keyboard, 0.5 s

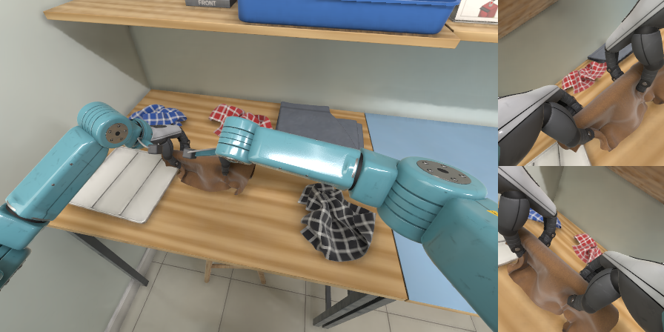R -60 447 394, -17 98 3, 6 -2 100, 24, tips 15 27 125, 21 66 126, 4 65 125. L -183 446 417, 17 98 -3, -30 3 -95, 23, tips 16 -28 125, 21 -66 126, 4 -66 125. Base. Head 9 49. Camera 1324, 0 75 66, 100 0 0

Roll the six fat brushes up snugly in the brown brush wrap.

R> x3 L> x3 B 22 0 1.1
